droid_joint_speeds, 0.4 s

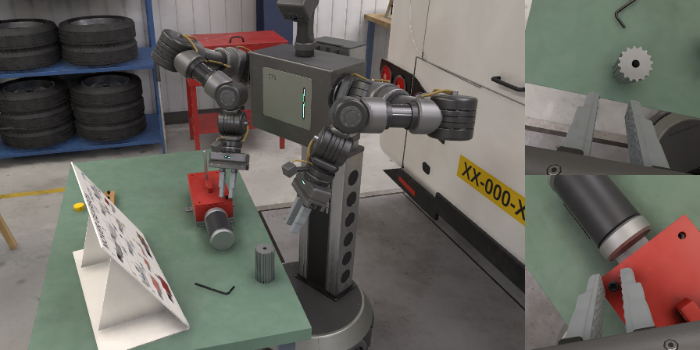R joints 112 -5 -111 117 -58 -16 -4, 454 64 933, 36 25 -90, 57 -82 0, 17. L joints 119 67 -110 116 -68 5 -70, 523 394 1006, 36 -21 -91, -50 -87 0, 27. Torso joints 690. Base. Camera 1262 1070 1633, -62 -65 -45, -72 69 -1

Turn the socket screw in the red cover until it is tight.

[0.00, 0.01, 0.02, -0.35, 0.03, 0.68, -0.67, 0.84, 0.00, 0.00, 0.00, 0.00, 0.00, 0.00, 0.00, 0.76, 0.000, 0.000, 0.000, 0.000]
